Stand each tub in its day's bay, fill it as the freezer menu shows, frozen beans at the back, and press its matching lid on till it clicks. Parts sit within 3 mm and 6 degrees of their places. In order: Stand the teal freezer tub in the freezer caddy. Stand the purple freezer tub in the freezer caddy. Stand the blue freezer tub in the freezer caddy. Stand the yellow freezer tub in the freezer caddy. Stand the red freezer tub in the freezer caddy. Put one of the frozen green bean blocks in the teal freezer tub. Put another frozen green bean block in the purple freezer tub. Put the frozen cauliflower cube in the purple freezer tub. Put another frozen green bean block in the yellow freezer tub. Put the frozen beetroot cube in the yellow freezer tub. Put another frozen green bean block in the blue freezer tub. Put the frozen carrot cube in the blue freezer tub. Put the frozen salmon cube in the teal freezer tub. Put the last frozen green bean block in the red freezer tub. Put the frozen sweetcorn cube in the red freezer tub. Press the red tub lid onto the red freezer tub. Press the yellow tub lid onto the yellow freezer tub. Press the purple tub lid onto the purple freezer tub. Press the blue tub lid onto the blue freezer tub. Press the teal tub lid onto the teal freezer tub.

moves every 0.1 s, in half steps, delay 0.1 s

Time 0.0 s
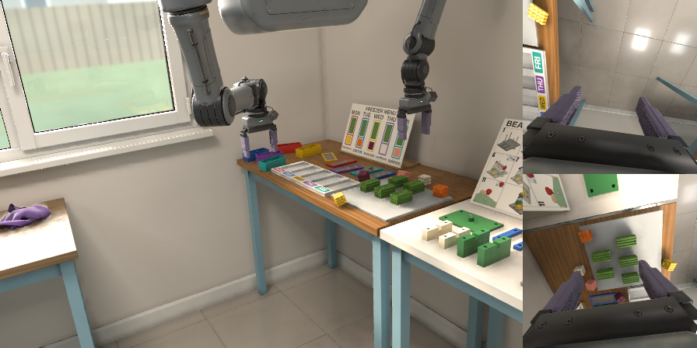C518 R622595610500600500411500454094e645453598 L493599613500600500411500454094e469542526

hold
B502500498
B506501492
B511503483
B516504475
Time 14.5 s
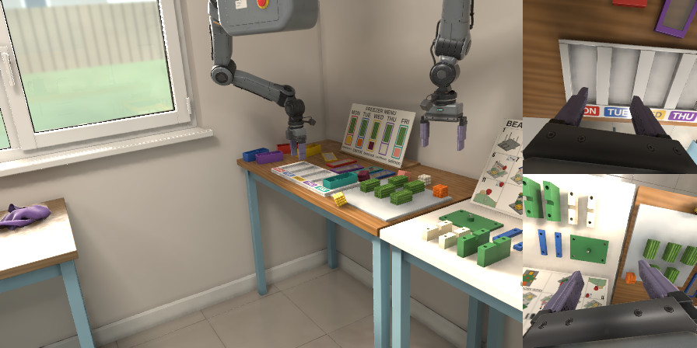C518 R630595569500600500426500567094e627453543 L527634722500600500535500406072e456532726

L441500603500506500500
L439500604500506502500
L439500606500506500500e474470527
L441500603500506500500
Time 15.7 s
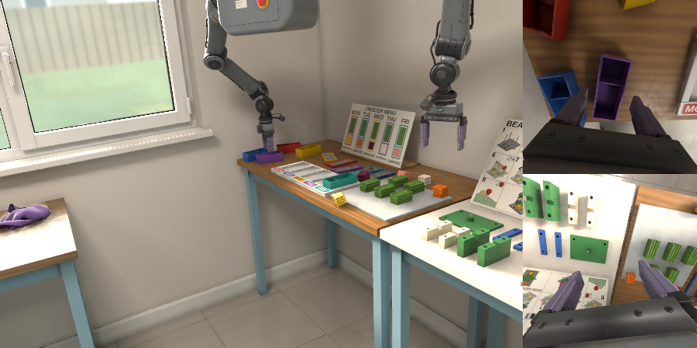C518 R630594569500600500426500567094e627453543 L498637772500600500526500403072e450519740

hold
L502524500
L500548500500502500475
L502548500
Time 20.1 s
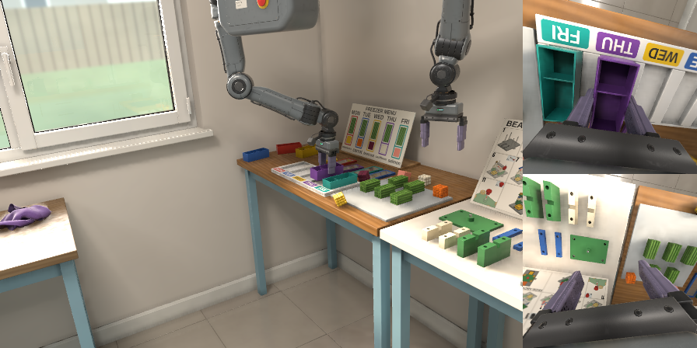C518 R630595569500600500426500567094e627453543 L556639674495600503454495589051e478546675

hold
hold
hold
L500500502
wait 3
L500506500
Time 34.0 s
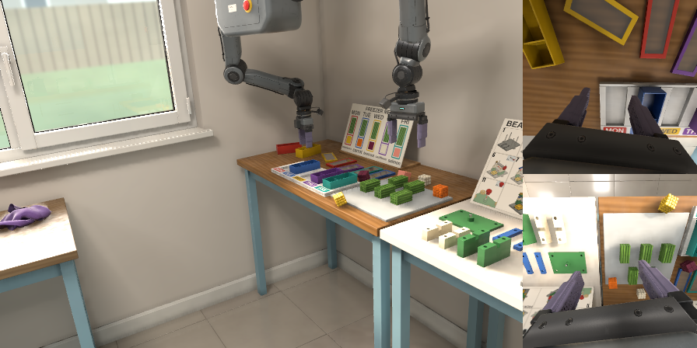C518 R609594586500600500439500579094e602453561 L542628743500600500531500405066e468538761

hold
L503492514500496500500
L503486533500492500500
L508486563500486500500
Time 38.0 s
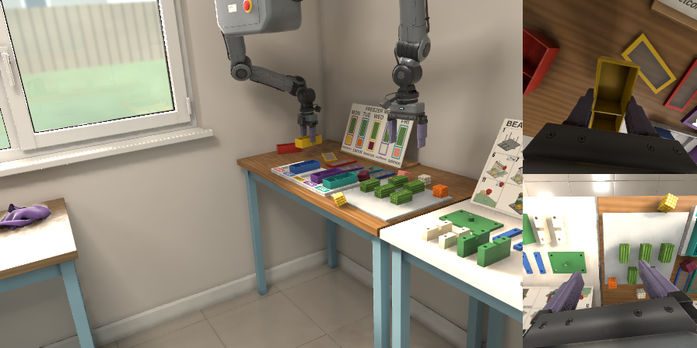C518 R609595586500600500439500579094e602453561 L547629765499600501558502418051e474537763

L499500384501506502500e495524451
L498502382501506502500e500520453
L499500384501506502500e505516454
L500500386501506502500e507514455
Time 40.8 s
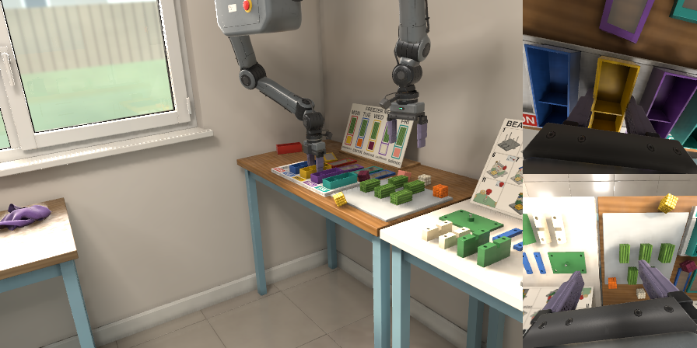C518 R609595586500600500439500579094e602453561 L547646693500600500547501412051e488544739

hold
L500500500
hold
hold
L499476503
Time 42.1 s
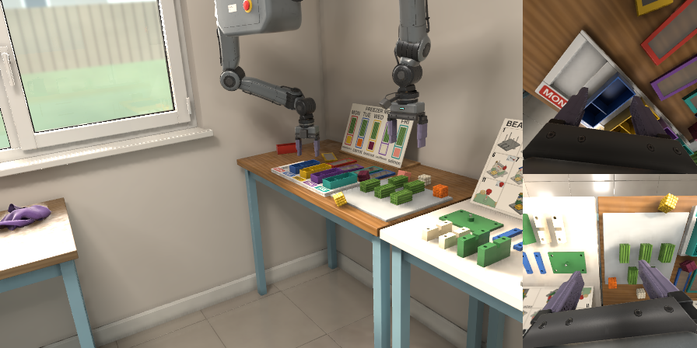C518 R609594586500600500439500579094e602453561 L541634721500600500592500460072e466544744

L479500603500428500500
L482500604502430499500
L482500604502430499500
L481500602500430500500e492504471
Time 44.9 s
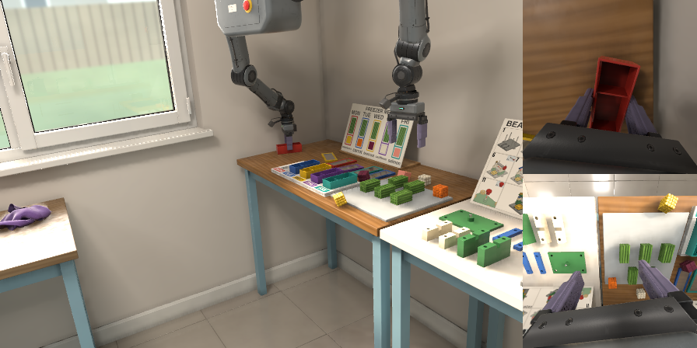C518 R609595586500600500439500579094e602453561 L524647809500600500489500599052e478542750

hold
hold
L500500500502500499495
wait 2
L502482493
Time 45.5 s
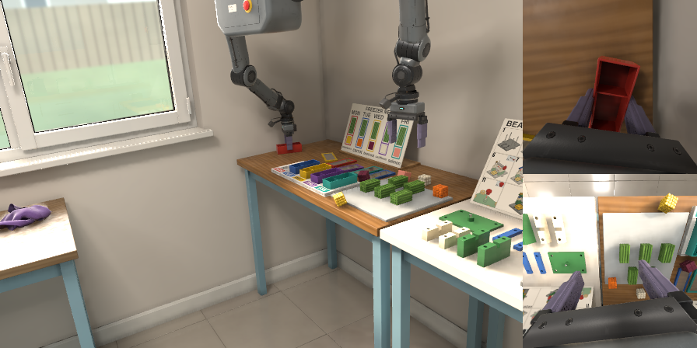C518 R609594586500600500439500579094e602453561 L524647809500600501489499599051e478543750

L502462480500498500500
L500456445500492500500
L503460412500488500500
L504476390501486502500
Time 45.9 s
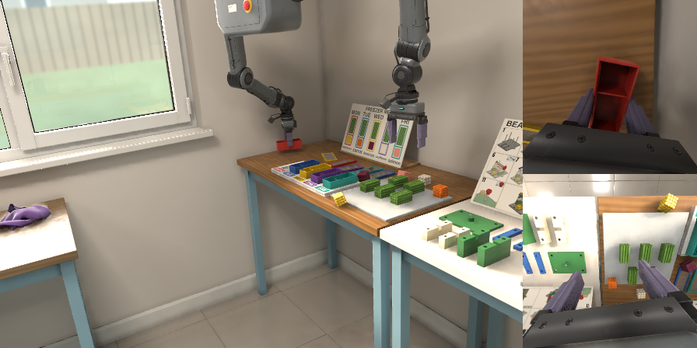C518 R609595586500600500439500579094e602453561 L524640804500600501486499599051e473545741

L504490386501484504500
L503498384501484502500
L505500382501486502500e459494438
L505500382501486502500
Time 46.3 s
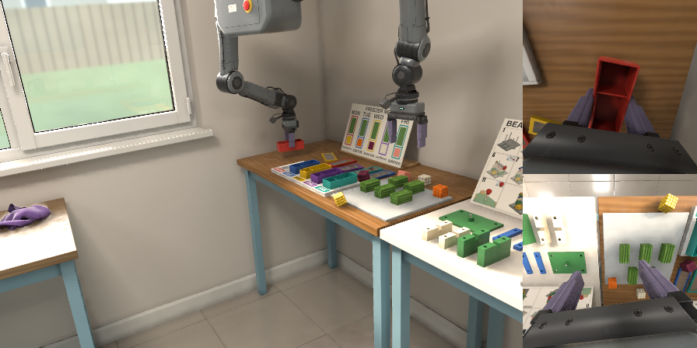C518 R609594586500600500439500579094e602453561 L525637779498600502474498597051e463546724

L505500384501484502500
L503502389503484501500
L504502390503486501500
L502504397501486502500
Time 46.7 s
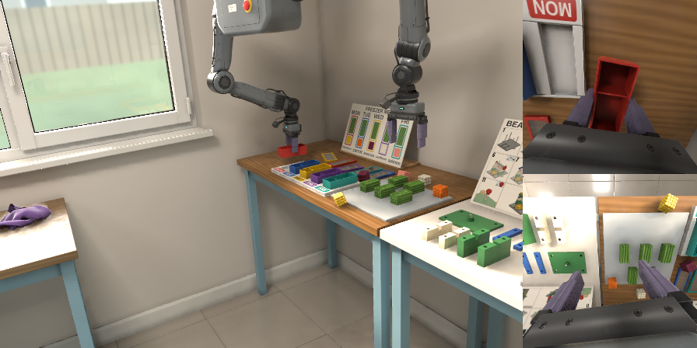C518 R609595586500600500439500579094e602453561 L526637753497600503463496593051e454544716

L501508408501488502500
L503512431500492500500
L503514454500494500500
L500510477
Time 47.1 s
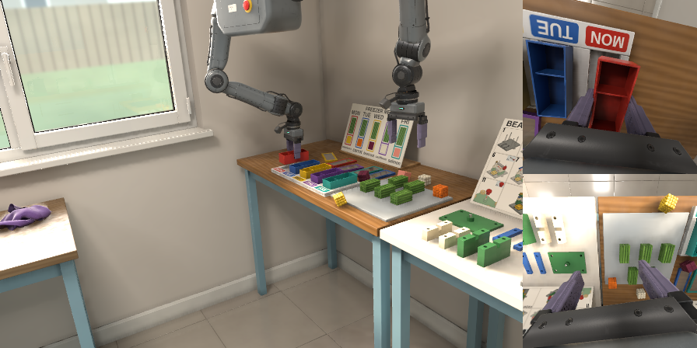C518 R609594586500600500439500579094e602453561 L526638733496600504455495589051e450543714

hold
hold
hold
L502506499
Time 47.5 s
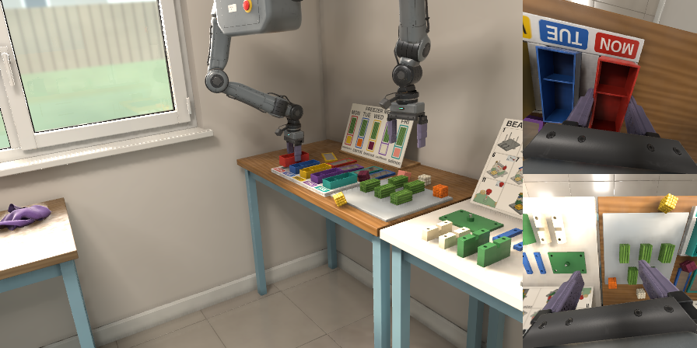C518 R609595586500600500439500579094e602453561 L526640730495600503454495589051e451543713

L502512499
L503512501
L501508502
L502504499
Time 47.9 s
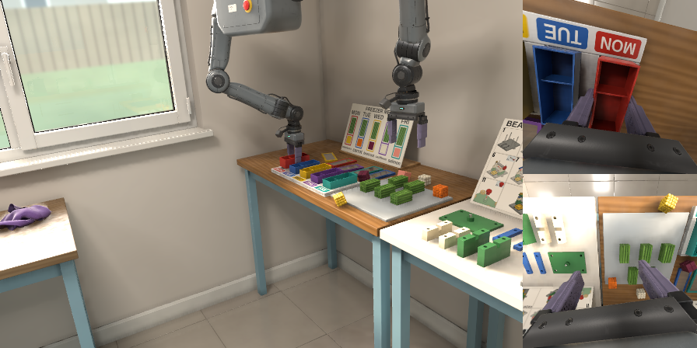C518 R609595586500600500439500579094e602453561 L527642730495600503454495589051e452543713

L506504498
L504506501497500497500
L501510502495500491500
L496514501495500493500
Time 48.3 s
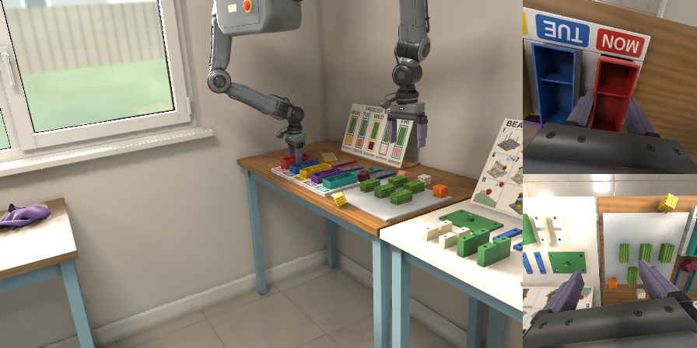C518 R609594586500600500439500579094e602453561 L528643730496600502454496589051e453544712

L497514499497500497515
L500508500499500498500
hold
hold
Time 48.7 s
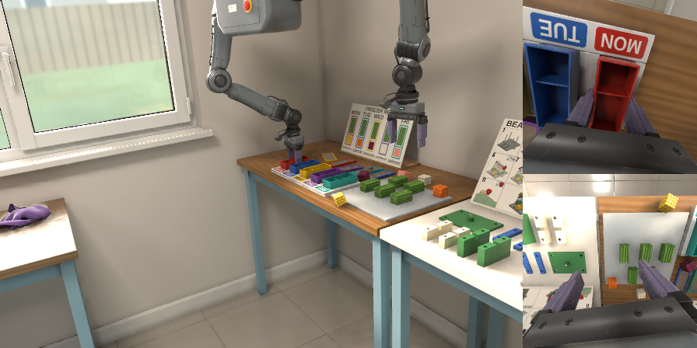C518 R609594586500600500439500579094e602453561 L527646730500600500454500589051e453543709

hold
hold
hold
hold
L499480503
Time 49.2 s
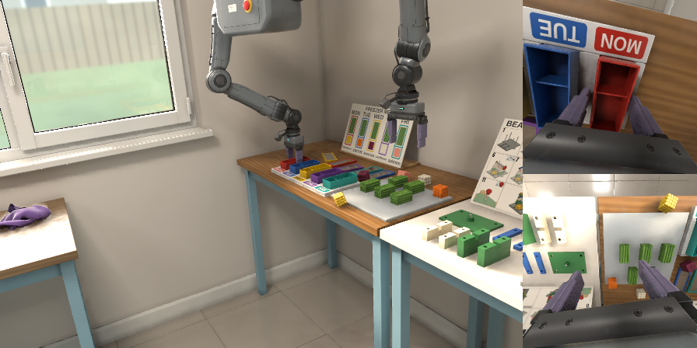C518 R609595586500600500439500579094e602453561 L527646730500600500454500589066e453543709

L496454508
L490430525
L480414545
L470416566
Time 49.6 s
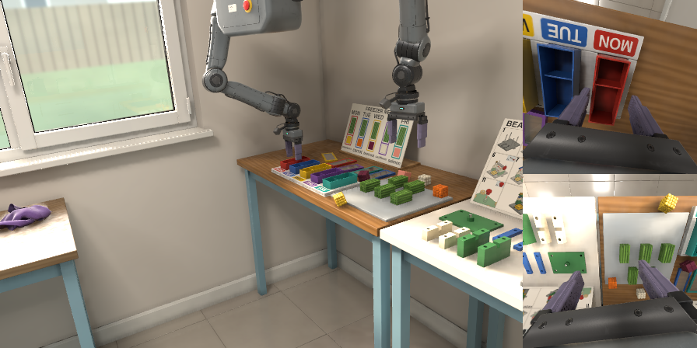C518 R609594586500600500439500579094e602453561 L526636733500600500454500589066e448542710

L464430583
L461446594
L457454600
L455458601
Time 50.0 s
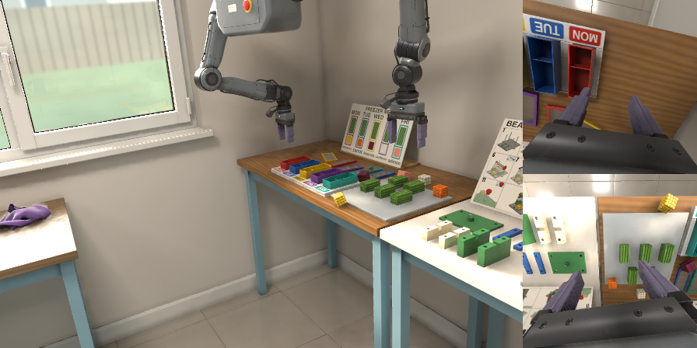C518 R609595586500600500439500579094e602453561 L519620750500600500454500589066e444540706

L455460601
L457462600
L460462595
L469470575
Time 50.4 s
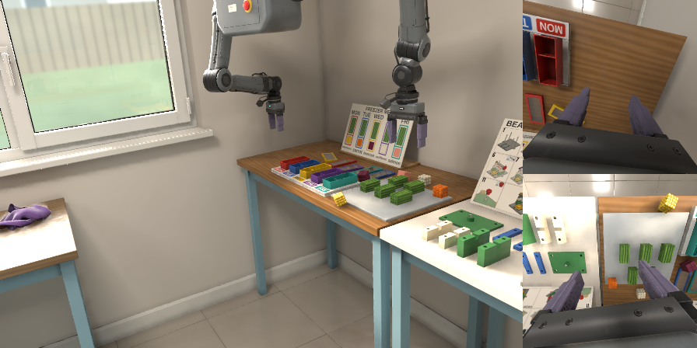C518 R609595586500600500439500579094e602453561 L509611772500600500454500589066e455541700

L478482550
L490492525
hold
hold
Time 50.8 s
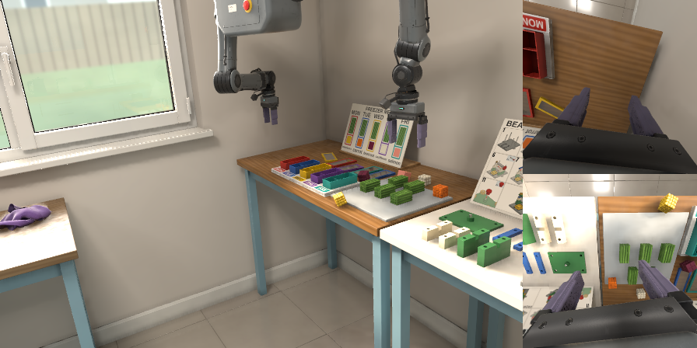C518 R609595586500600500439500579094e602453561 L503607784500600500454500589066e463544703

L500500500
B499499501
L500500500 B495497509
B487492525
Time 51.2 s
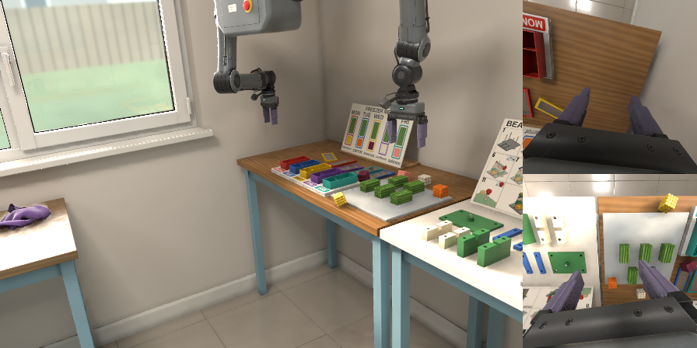C518 R609595586500600500439500579094e602453561 L503606784500600500454500589066e463544703

B478486541
B471481554
B467478562
B466477565
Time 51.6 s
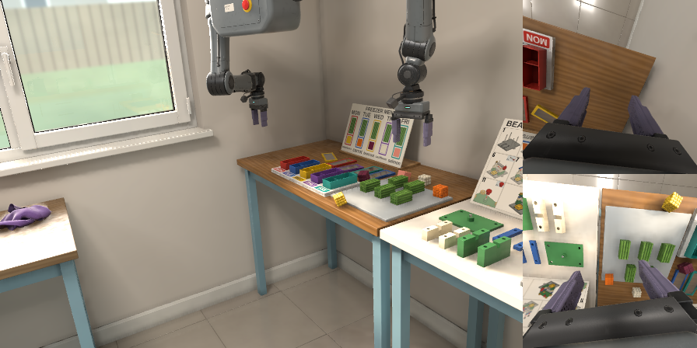C518 R616595590500600500428500570094e614453565 L483607771500600500442500581066e453544682

B468478561
B472481553
B479486541
B487492525
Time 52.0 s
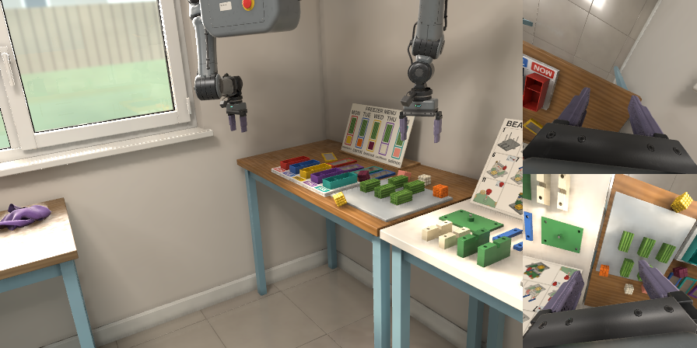C518 R623595595500600500418500557094e623453569 L463607752500600500429500571066e448543663

hold
hold
hold
hold
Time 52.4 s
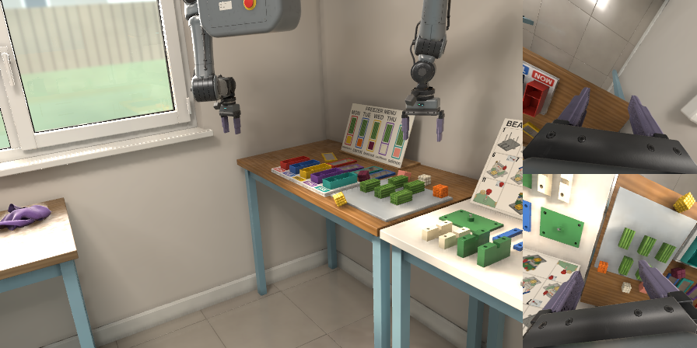C518 R625595597500600500416500553094e626453571 L458606747500600500426500568066e447544657

hold
hold
R492516510500504500460
R482534522500508500500
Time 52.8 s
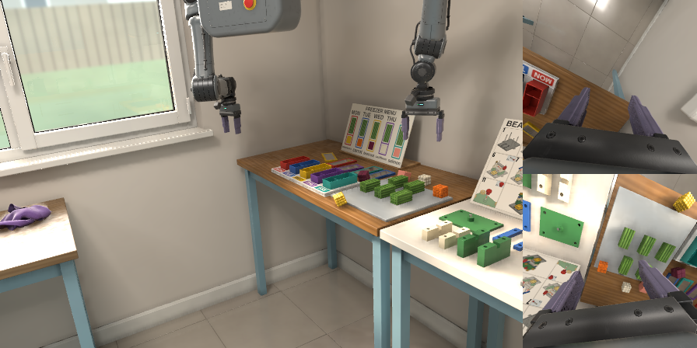C518 R624596597500600500416500555094e626455571 L458607747500600500426500568066e447543657

R468554540500514500500
R454568556500520500500
R444570566500524500500
R440564574500526500500
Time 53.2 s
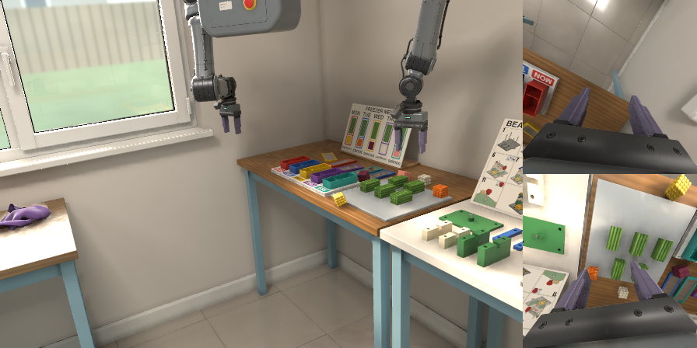C518 R616608607500600500423500564061e626468571 L458607747500600500426500568066e447544657

R438554578500528500500
R434546580500528500500
R438544578500528500500
R442544572500526500500
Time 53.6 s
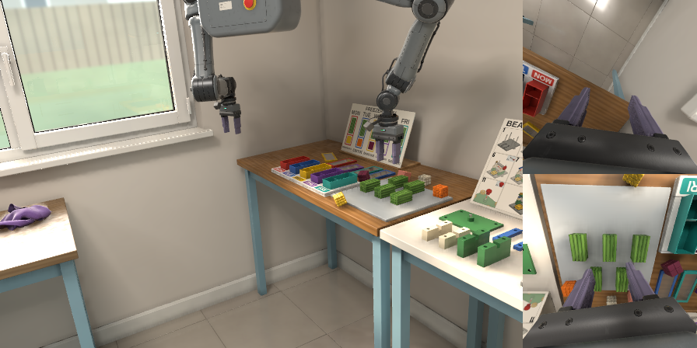C518 R602620624500600500439499579054e623490575 L458607747500600500426500568066e447543657

R450548560500522500500
R460552548500518500500
R476550530500510500500
R488542514500504500500
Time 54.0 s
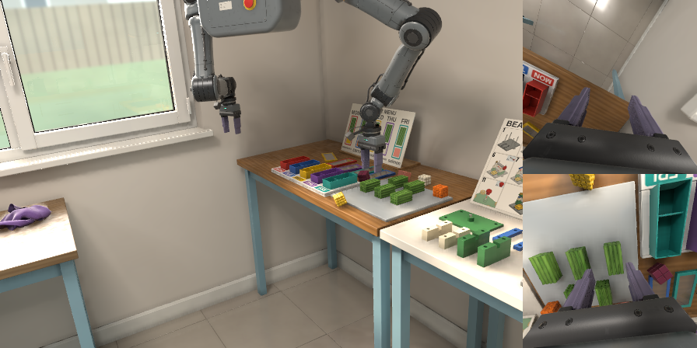C518 R592631636499600500452499588054e617508582 L458607747500600500426500568066e447544657

R496524504
hold
hold
hold
R502512500
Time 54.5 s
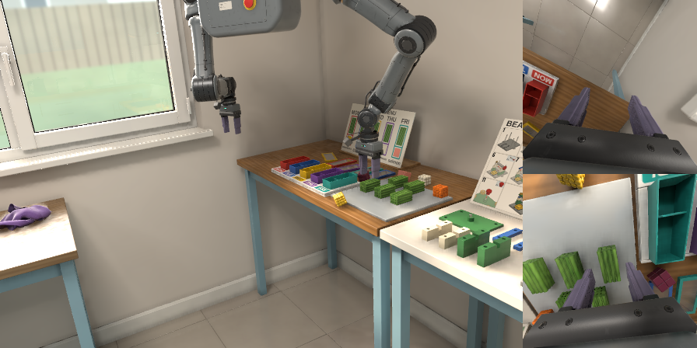C518 R591635637500600500453500588054e614513585 L458607747500600500426500568066e447544657

R502524500e496512512
R500528500
R502524500500500498476
R500516500
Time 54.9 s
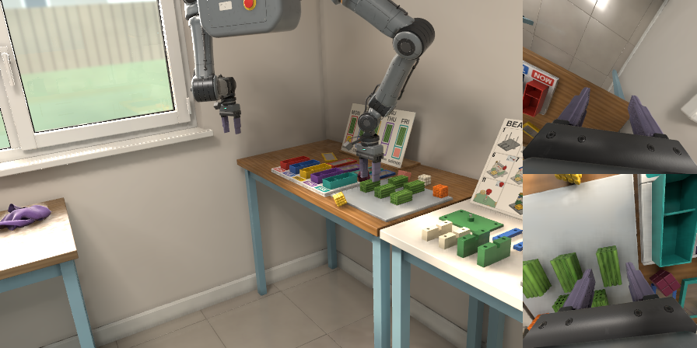C518 R591639638500600500453500588054e613515586 L458607747500600500426500568066e447544657

R500506500
R500502500
hold
hold
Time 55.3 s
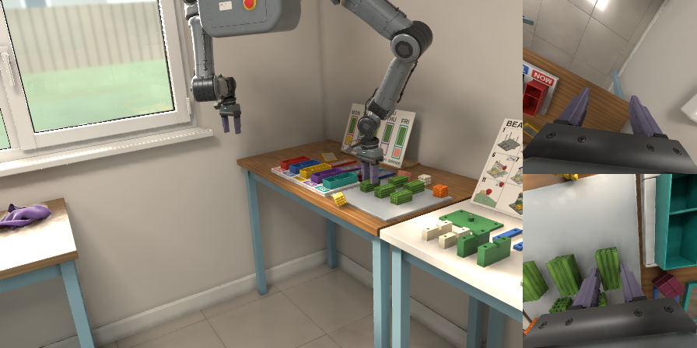C518 R592641638500600500453500588035e612517587 L458607747500600500426500568066e447544657

hold
R500500500500500500495
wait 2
R498476502
R492452508
R472436530500502500500
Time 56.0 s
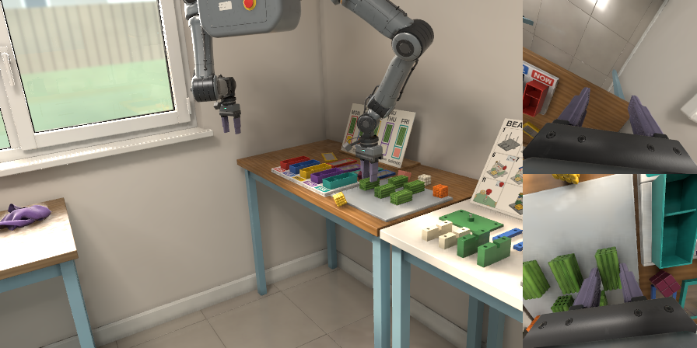C518 R591638638500600500453500588034e613516586 L458607747500600500426500568066e447544657

R446432556
R430456576500502500500e486534540
R426490578e470554556
R440510564500502500500e466552552
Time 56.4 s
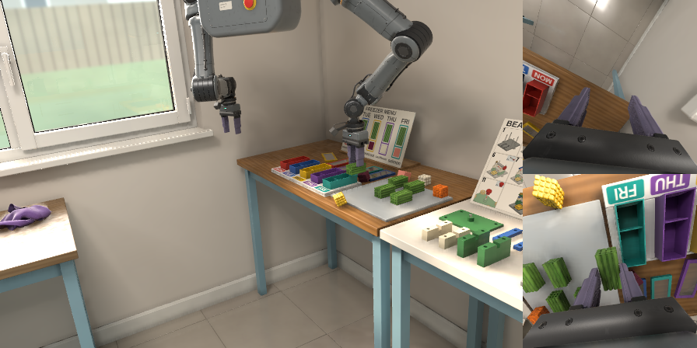C518 R579627651500600501454500589034e613517589 L458607747500600500426500568066e447544657

R460516542
R482512518
hold
R500500500
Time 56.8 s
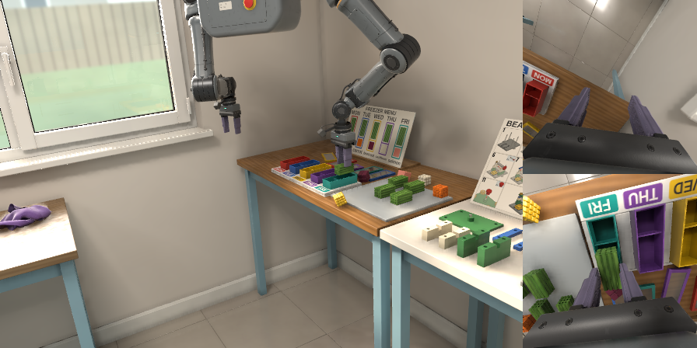C518 R571630658500600500455500589034e607525597 L458607747500600500426500568066e447544657

hold
R500502500
R502514500
R502530500
R502540500
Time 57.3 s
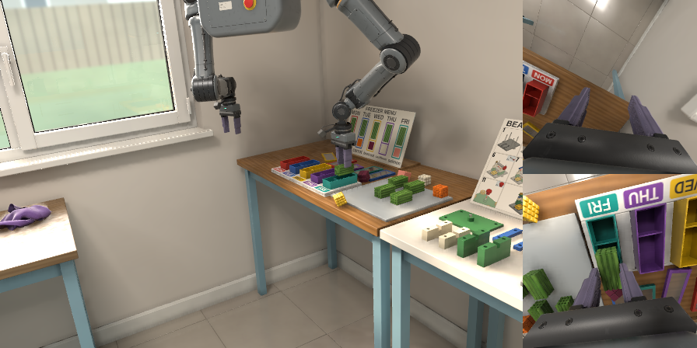C518 R571631658500600500455500589034e607526598 L458607747500600500426500568066e447544657

R502540500
R500530500
R500518500500500500513
hold
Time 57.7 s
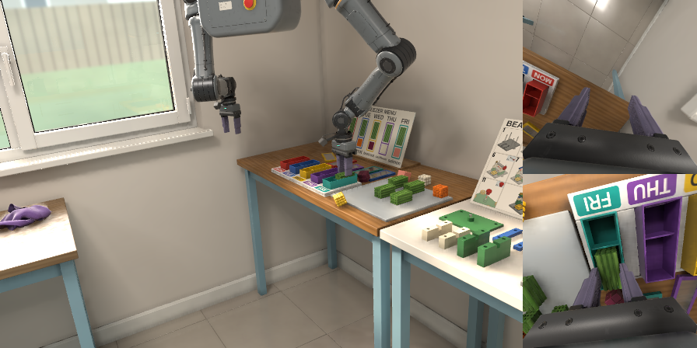C518 R572640658500600500455500589034e604528600 L458607747500600500426500568066e447544657

hold
R500500500
hold
hold
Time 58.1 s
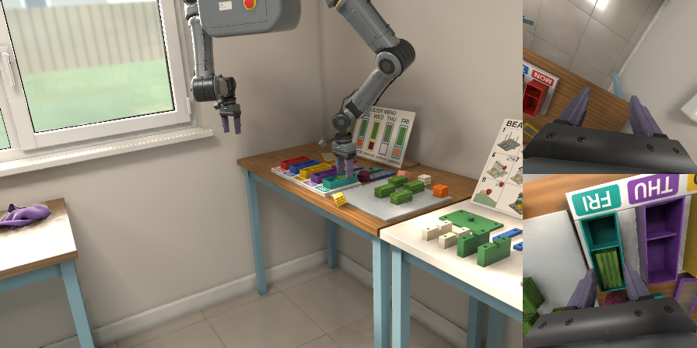C518 R572640658500600500455500589047e604528600 L458607747500600500426500568066e447544657

hold
hold
R508484498
R520468492
R550466480e534466480
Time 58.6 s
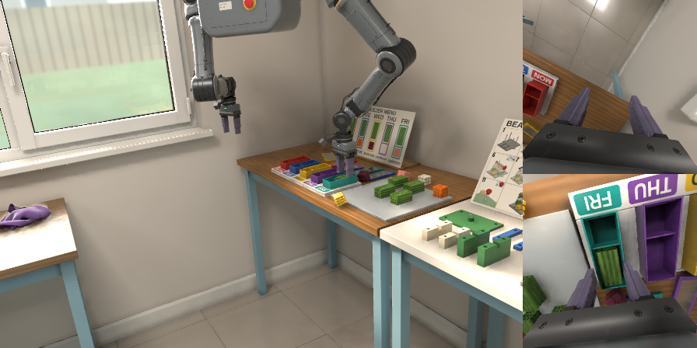C518 R573638658500600501455500589047e604528599 L458607747500600500426500568066e447544657

R578472468498500502507
R596480463
R598492461500498500500
R596498461
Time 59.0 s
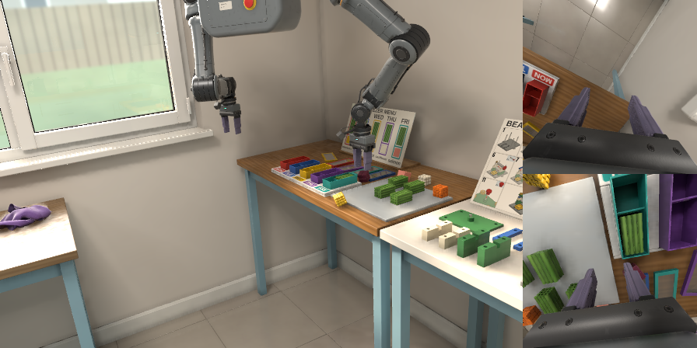C518 R590632651500600500455500589051e613519593 L458607747500600500426500568066e447543657

R594500464
R590504466
R580508468e518474494
R558512476
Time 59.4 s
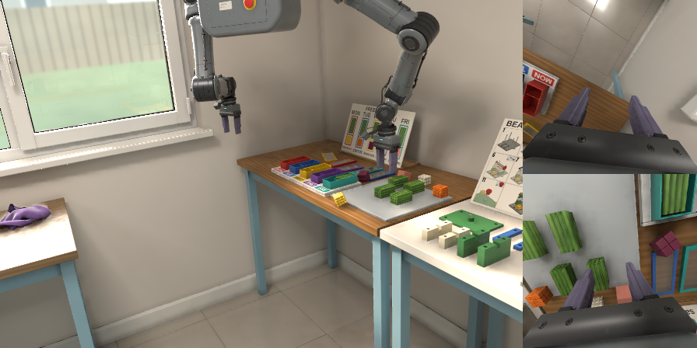C518 R611633643500600500454500589054e618511589 L458607747500600500426500568066e447543657

R538514484500498500500
R516510492
R506504498
hold
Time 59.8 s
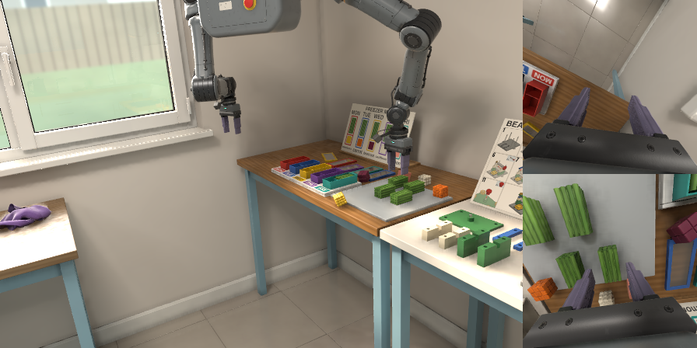C518 R618635640500600500453500588054e619509589 L458607747500600500426500568066e447544657

hold
R500512500
R500526502
R500528502
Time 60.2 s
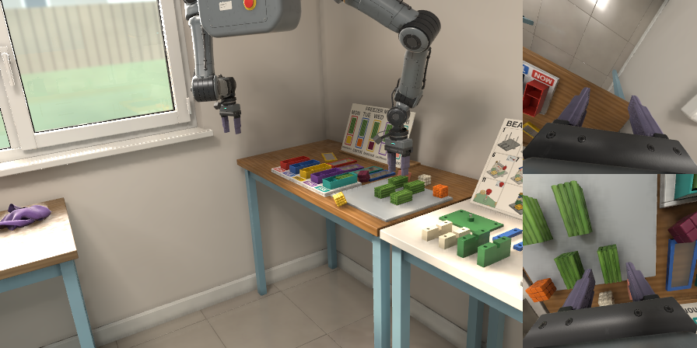C518 R618638640500600500453500588054e618511590 L458607747500600500426500568066e447544657

R500524502500500500476
R502516500
R500508500
hold
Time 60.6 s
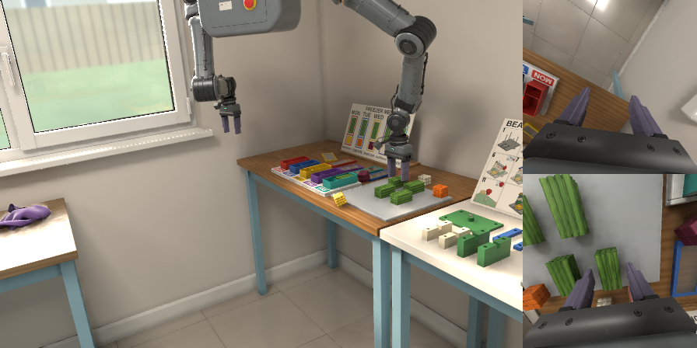C518 R618642640500600500453500588049e617514592 L458607747500600500426500568066e447544657

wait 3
R500500500500500500494
hold
hold
R496476502
